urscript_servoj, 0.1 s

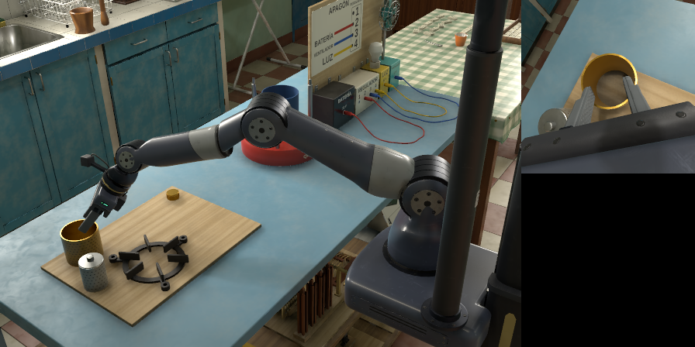R joints -24 73 32 16 38 155, 771 357 115, 49 40 -77, 63 -78 -1, 45. Torso joints 535. Base. Camera -332 1063 970, 53 -67 -51, -80 -60 -4
servoj([-0.4162, 1.2767, 0.5547, 0.2852, 0.6590, 2.7095])
rq_move(152)
set_torso([0.535])
set_base([0.000, 0.000, 0.0000])

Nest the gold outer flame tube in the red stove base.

servoj([-0.4223, 1.3853, 0.3930, 0.2627, 0.7060, 2.7404])
set_base([0.000, 0.000, -0.0001])
